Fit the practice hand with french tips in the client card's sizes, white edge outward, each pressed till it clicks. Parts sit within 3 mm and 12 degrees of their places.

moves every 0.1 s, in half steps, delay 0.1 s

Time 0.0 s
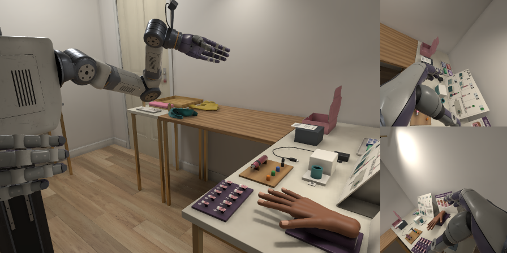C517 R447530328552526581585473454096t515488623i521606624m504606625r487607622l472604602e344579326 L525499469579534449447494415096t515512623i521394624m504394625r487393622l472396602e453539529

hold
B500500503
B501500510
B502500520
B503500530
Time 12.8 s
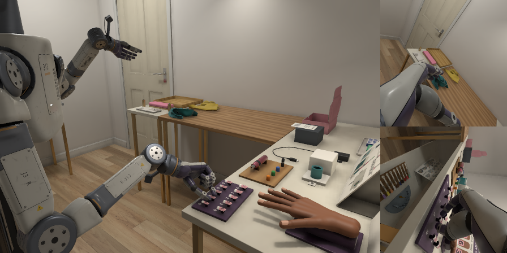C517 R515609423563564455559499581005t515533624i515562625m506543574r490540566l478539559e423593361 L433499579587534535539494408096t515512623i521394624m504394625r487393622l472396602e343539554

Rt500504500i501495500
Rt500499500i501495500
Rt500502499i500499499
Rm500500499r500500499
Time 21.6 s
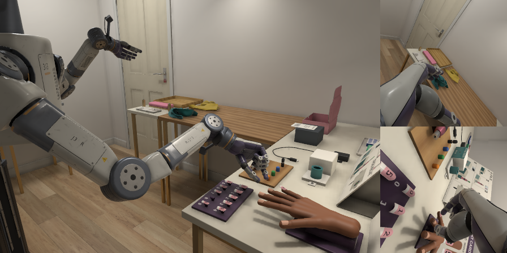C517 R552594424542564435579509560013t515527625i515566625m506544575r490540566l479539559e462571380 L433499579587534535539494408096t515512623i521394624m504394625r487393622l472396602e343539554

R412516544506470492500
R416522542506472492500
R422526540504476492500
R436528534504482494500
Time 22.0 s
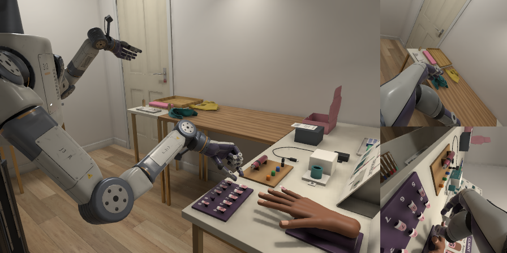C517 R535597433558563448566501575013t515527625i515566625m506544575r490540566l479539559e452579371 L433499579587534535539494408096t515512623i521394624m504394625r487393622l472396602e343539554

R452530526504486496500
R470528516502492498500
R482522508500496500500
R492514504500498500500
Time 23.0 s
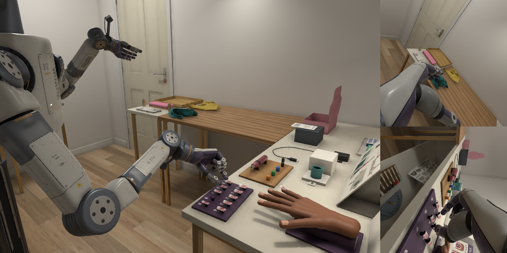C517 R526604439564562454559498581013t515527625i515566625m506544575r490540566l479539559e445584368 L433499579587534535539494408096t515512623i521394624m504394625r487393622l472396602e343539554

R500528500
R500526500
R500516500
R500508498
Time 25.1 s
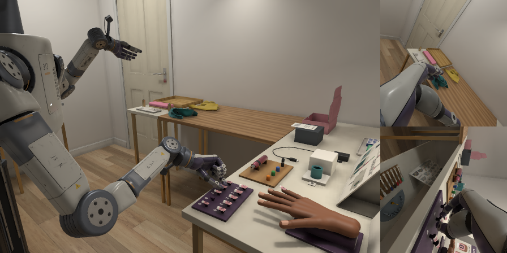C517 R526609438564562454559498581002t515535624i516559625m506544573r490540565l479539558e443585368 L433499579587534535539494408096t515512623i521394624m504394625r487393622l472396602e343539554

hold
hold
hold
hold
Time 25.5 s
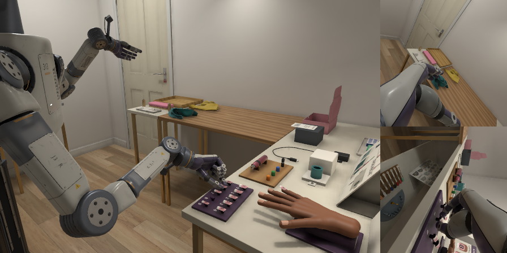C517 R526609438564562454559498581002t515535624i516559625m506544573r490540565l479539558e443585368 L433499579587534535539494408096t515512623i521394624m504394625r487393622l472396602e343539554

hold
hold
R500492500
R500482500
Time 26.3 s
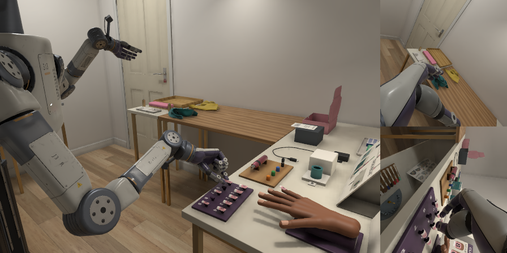C517 R528602437564562454560498580002t515535624i516559625m506544573r490540565l479539558e445584368 L433499579587534535539494408096t515512623i521394624m504394625r487393622l472396602e343539554

R574462458500518500500
R584474452500522500500
R586486450500522500500e542470510
R580492452500518500500
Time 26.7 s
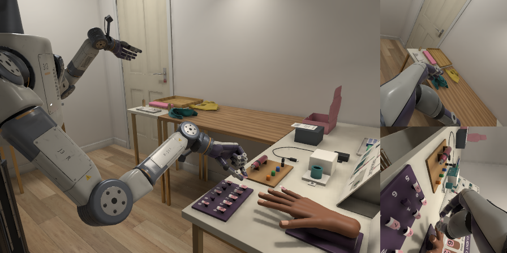C517 R543595428557562446570498572002t515535624i516559625m506544573r490540565l479539558e452579370 L433499579587534535539494408096t515512623i521394624m504394625r487393622l472396602e343539554

R568498456500514500500
R554502464500508500500
R538506472
R524506480
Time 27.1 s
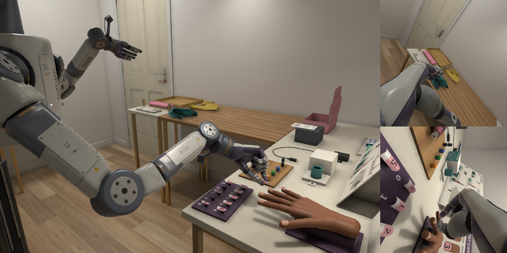C517 R556595420552562441576499565002t515535624i516559625m506544573r490540565l479539558e459574371 L433499579587534535539494408096t515512623i521394624m504394625r487393622l472396602e343539554

R512506490
R504502496500500498500
hold
hold
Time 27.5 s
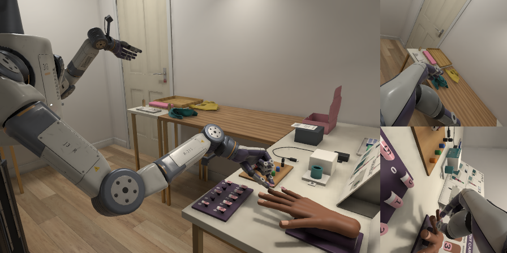C517 R558596418552562441576498565002t515535624i516559625m506544573r490540565l479539558e460573370 L433499579587534535539494408096t515512623i521394624m504394625r487393622l472396602e343539554

hold
R500510500
R500518500
R500520500
R500514500
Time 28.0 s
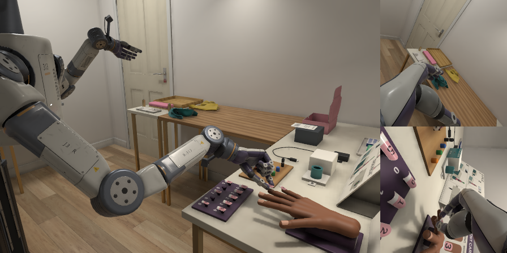C517 R558598418553562441576498565002t515535624i516559625m506544573r490540565l479539558e459574370 L433499579587534535539494408096t515512623i521394624m504394625r487393622l472396602e343539554

hold
hold
hold
Rt501501500i500499500
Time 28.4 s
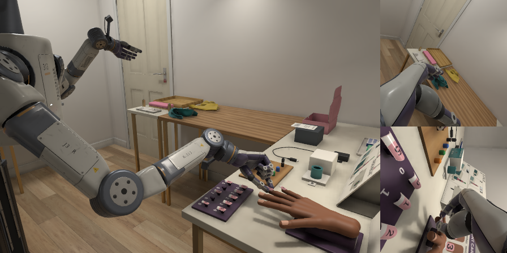C517 R558599418553562441576498565002t515535624i516559625m506544573r490540565l479539558e459574370 L433499579587534535539494408096t515512623i521394624m504394625r487393622l472396602e343539554

Rt501500500i500499500
Rt500498500i500502500
Rt500496500i500505500
Rt499496500
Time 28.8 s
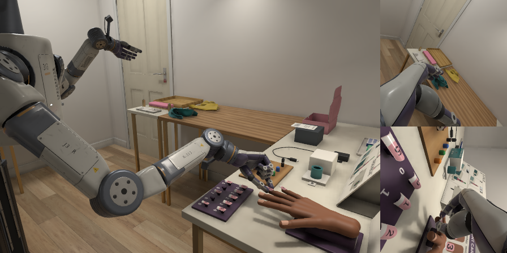C517 R558599418553562441576498565003t515534625i516559626m506544573r490540565l479539558e459574370 L433499579587534535539494408096t515512623i521394624m504394625r487393622l472396602e343539554

Rt500496500i499503500m500500501
Rt500498500r500500501l500500501
hold
Ri500501500
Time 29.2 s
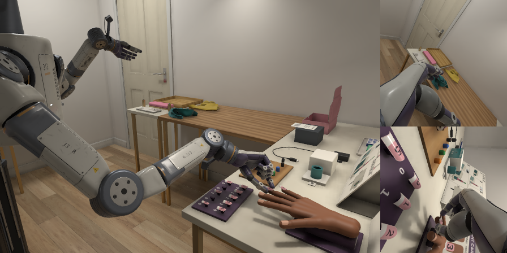C517 R558599418553562441576498565010t515529624i515564625m506544574r490540565l478539559e459574370 L433499579587534535539494408096t515512623i521394624m504394625r487393622l472396602e343539554

hold
R500496502m500500501
R500488502
R498482498496500504500
R496480490490500512500
R492484484486500518500
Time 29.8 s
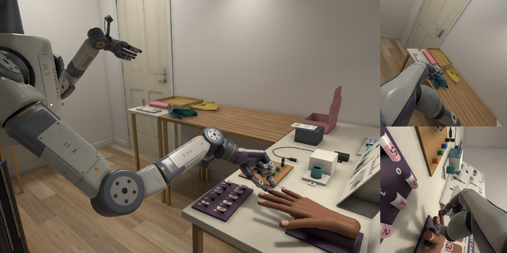C517 R558597418552562441576499566010t515529625i515564625m506544575r490540566l478539559e459574370 L433499579587534535539494408096t515512623i521394624m504394625r487393622l472396602e343539554

R490492482486500518500
R492500486490500512500
R496500492496500506500
hold
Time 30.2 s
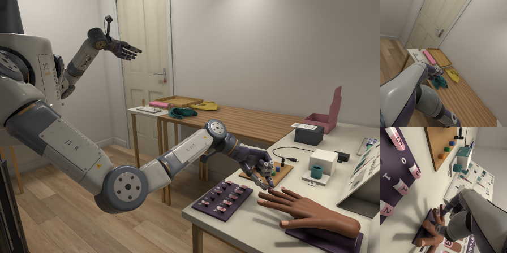C517 R556595415546561435575513565010t515529625i515564625m506544575r490540566l478539559e462571370 L433499579587534535539494408096t515512623i521394624m504394625r487393622l472396602e343539554

R500500500
hold
hold
R500504500
R500506500
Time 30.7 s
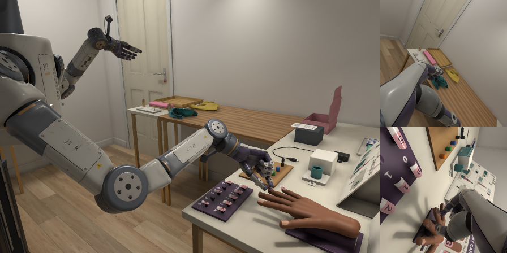C517 R556595414545561435575514565010t515529625i515564625m506544575r490540566l478539559e462571370 L433499579587534535539494408096t515512623i521394624m504394625r487393622l472396602e343539554

R500510500
R500512500
R498518498
R496524496
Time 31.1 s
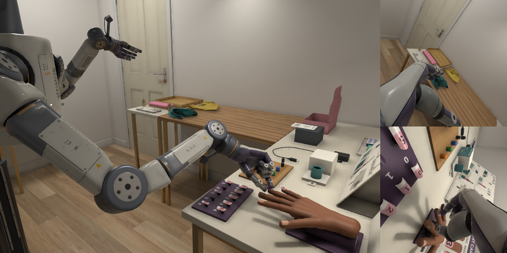C517 R556596415546561435575513565010t515529625i515565625m506544575r490540566l478539559e462572370 L433499579587534535539494408096t515512623i521394624m504394625r487393622l472396602e343539554

R496530494
R496536494
R498536494498502506500i500499500
hold
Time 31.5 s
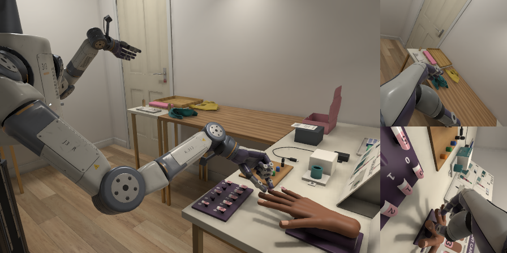C517 R556597415547560436575511565011t515529625i515566625m506544575r490540566l478539559e461572370 L433499579587534535539494408096t515512623i521394624m504394625r487393622l472396602e343539554

R498524494i500498500
R498514496
R500506496
R500500498i501497499
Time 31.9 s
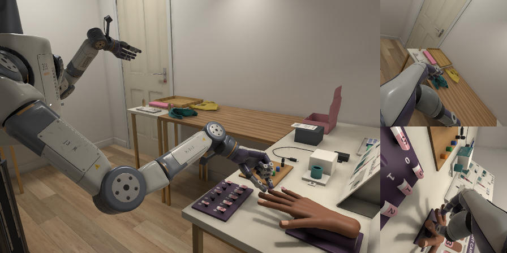C517 R556597415546561435575512565011t515529625i515566626m506544575r490540566l478539559e461572370 L433500579587534535539494408096t515512623i521394624m504394625r487393622l472396602e343539554

R500494498
R500490498i501497499
Ri500497500
Ri499500500
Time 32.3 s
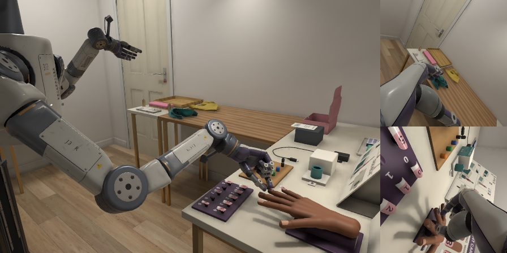C517 R556596414545561435575514565010t515529625i516563625m506544575r490540566l478539559e462572370 L433499579587534535539494408096t515512623i521394624m504394625r487393622l472396602e343539554

Ri499501500
hold
hold
R482498500502498498500t500498500i500503500
R462496500504494496500
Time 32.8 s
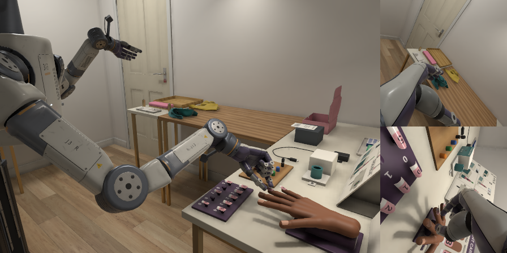C517 R556595414545561435575514565010t515529625i515564625m506544575r490540566l478539559e462571371 L433499579587534535539494408096t515512623i521394624m504394625r487393622l472396602e343539554

R438500500506488496500
R422506500508484494500e454532440
R412516500510482492500
R410524499512480490500
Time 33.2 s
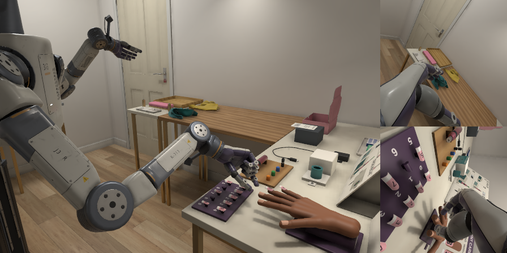C517 R543596415553562442569508572013t515527625i515566625m506544575r490540566l478539559e455577362 L433499579587534535539494408096t515512623i521394624m504394625r487393622l472396602e343539554

R420528500510482492500
R436530498508484494500
R458528500
R474524500502494498500
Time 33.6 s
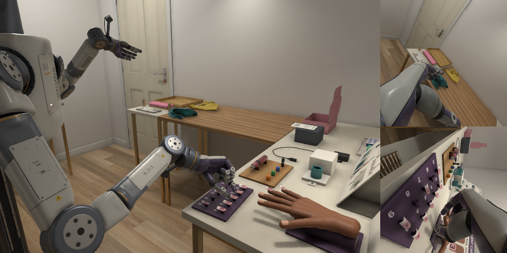C517 R528601415562563454560499580013t515527625i515566625m506544575r490540566l478539559e443582349 L433499579587534535539494408096t515512623i521394624m504394625r487393622l472396602e343539554

R490514500502498500500
hold
R500500500
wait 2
R502514500
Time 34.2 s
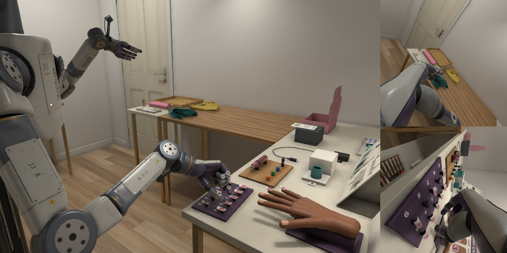C517 R526604415563563455559498581013t515527625i515566625m506544575r490540566l478539559e440583347 L433499579587534535539494408096t515512623i521394624m504394625r487393622l472396602e343539554

R502528500
R500530500
R500522500
hold
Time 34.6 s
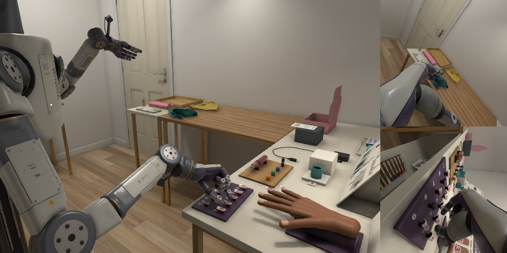C517 R526608415563563455559498581013t515527625i515566625m506544575r490540566l478539559e439584348 L433499579587534535539494408096t515512623i521394624m504394625r487393622l472396602e343539554

hold
hold
Rt501506500i500496501
R500502498
Rt500506500i500495500
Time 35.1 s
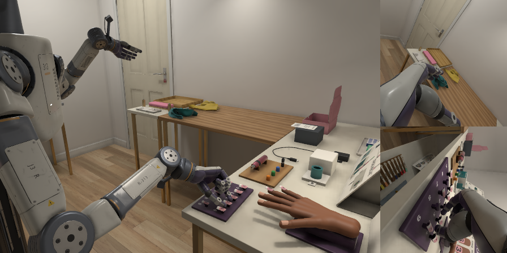C517 R526609415563563455559498581011t515528625i515566625m506544575r490540566l478539559e438584348 L433499579587534535539494408096t515512623i521394624m504394625r487393622l472396602e343539554

Rt500505500i501493500
Rt500505500i501493500
Rt500501499i500497499
Rt500502499m500500499
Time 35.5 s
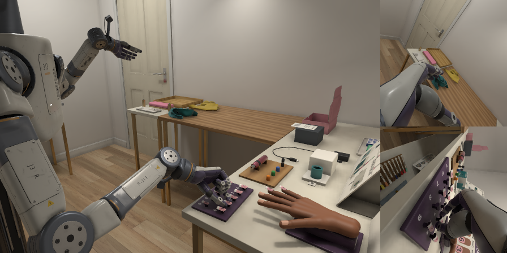C517 R526609415563563455559498581003t515534625i516560627m506544575r490540566l478539559e438584348 L433499579587534535539494408096t515512623i521394624m504394625r487393622l472396602e343539554

R500500500m500500498r500500499l501500499
hold
hold
R498492500
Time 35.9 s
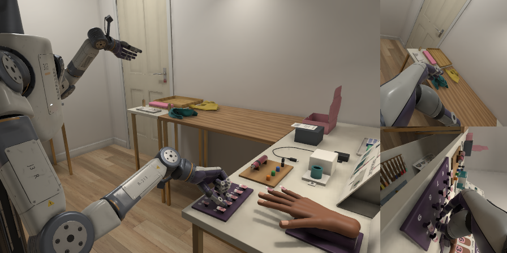C517 R526609415563563455559498581003t515534625i515560626m506544573r490540565l479539558e438584348 L433499579587534535539494408096t515512623i521394624m504394625r487393622l472396602e343539554

R500482500
R504466500
R512456500500502500500
R530448502500504500500
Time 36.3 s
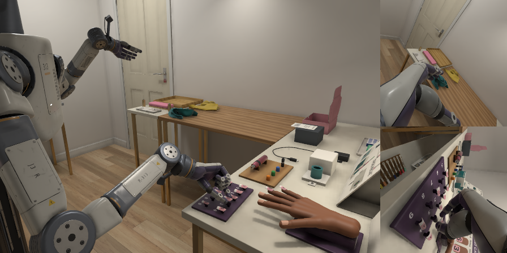C517 R526605415563563455559498581003t515534625i516560626m506544573r490540565l479539558e439584347 L433499579587534535539494408096t515512623i521394624m504394625r487393622l472396602e343539554

R552448502500506500500
R570458500500508500500
R580474498500508500500
R574490494500506500500
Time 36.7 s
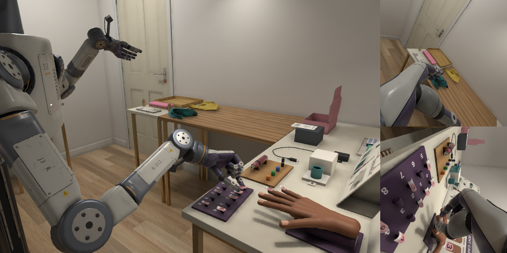C517 R537595415561563452563498578003t515534625i516560626m506544573r490540565l479539558e447581352 L433499579587534535539494408096t515512623i521394624m504394625r487393622l472396602e343539554

R560500492500504500500
R540506490
R526506492
R514506494
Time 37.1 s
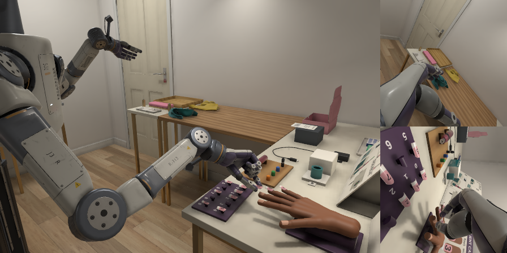C517 R548595413559563450565499576003t515534625i516560626m506544573r490540565l479539558e453577356 L433499579587534535539494408096t515512623i521394624m504394625r487393622l472396602e343539554

hold
hold
hold
R498510500
R498518500e500500496
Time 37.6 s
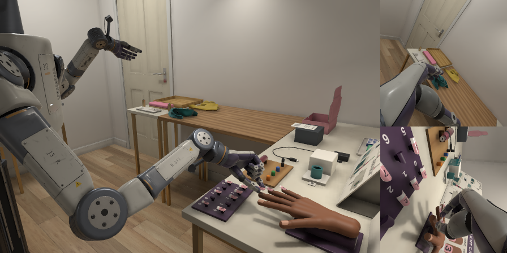C517 R550596413560563451565498576003t515534625i516560626m506544573r490540565l479539558e453577356 L433499579587534535539494408096t515512623i521394624m504394625r487393622l472396602e343539554

R500520500
R502512500
hold
hold
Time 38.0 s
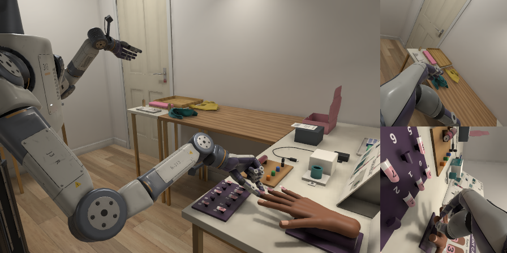C517 R550599413560563451565498576003t515534625i516560626m506544573r490540565l479539558e453577356 L433499579587534535539494408096t515512623i521394624m504394625r487393622l472396602e343539554

R498502500
hold
hold
Rt500501500i500499500
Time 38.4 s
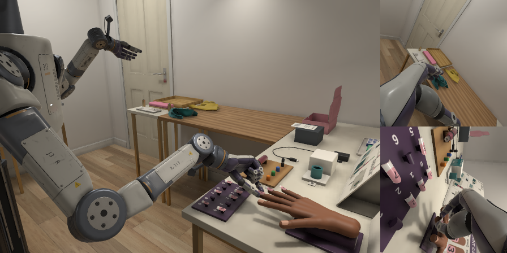C517 R549599413560563451565498576003t515534625i516560626m506544573r490540565l479539558e453577356 L433499579587534535539494408096t515512623i521394624m504394625r487393622l472396602e343539554

Rt501500500i500499500
Rt500498500i500502500
Rt500496500i500504500
Rt500493500i500507500
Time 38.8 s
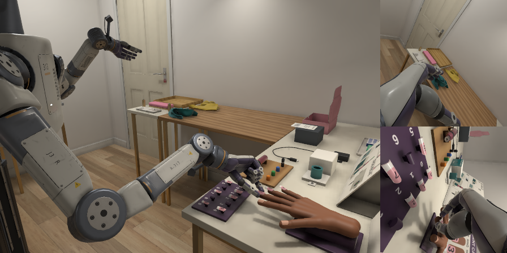C517 R549599413560563451565498576005t515532625i516561626m506544573r490540565l479539558e453577356 L433499579587534535539494408096t515512623i521394624m504394625r487393622l472396602e343539554

Rt500495500m500500501r500500501l500500501
Ri499503500
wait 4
R502500500
R502496500
R500486500
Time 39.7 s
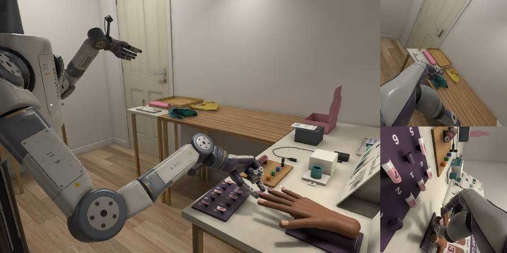C517 R550600413560563451565498576014t515527625i515567626m507544574r490540566l479539559e453577356 L433499579587534535539494408096t515512623i521394624m504394625r487393622l472396602e343539554

R498480496496500504500
R494478490488500510500
R492482484484500514500
R492492480484500514500
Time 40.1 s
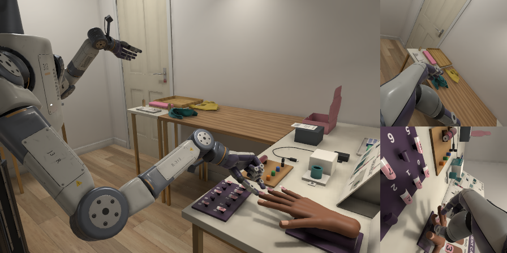C517 R549596412558563448565503576014t515527625i515567626m507544574r490540566l479539559e455576355 L433499579587534535539494408096t515512623i521394624m504394625r487393622l472396602e343539554

R494498482488500510500
R496500490
R498500498498500502500
hold
